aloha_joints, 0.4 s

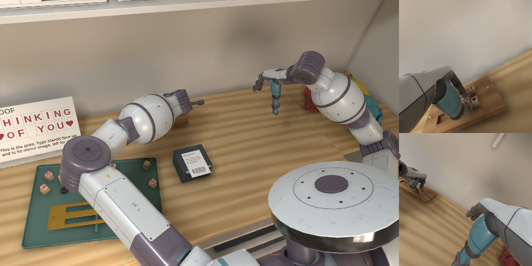R joints 107 55 -40 117 -116 101 -135, 720 -282 245, 0 0 -100, 100 0 0, 119, tips 21 -14 152, 30 130 154, 6 130 155. L joints 136 30 -106 92 51 -63 82, 929 48 57, 17 -1 -99, -98 -9 -17, 4, tips 21 -41 153, 24 -74 155, 9 -56 78. Torso joints 277. Base. Camera -13 418 1018, 60 -35 -72, -39 -91 12
[2.365, 0.516, -1.857, 1.597, 0.883, -1.097, 1.434, 0.03, 0.021, -0.041, 0.153, 0.024, -0.074, 0.155, 0.009, -0.056, 0.078, 1.869, 0.965, -0.706, 2.036, -2.027, 1.766, -2.349, 1.00, 0.021, -0.014, 0.152, 0.030, 0.130, 0.154, 0.006, 0.130, 0.155, 0.277, 0.000, 0.000, 0.000]

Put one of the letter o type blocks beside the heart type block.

[2.368, 0.517, -1.876, 1.609, 0.878, -1.091, 1.454, 0.00, 0.023, -0.055, 0.148, 0.026, -0.060, 0.150, 0.009, -0.056, 0.078, 1.862, 0.968, -0.707, 2.039, -2.029, 1.761, -2.348, 1.00, 0.021, -0.014, 0.152, 0.030, 0.130, 0.154, 0.006, 0.130, 0.155, 0.280, 0.000, 0.000, 0.000]
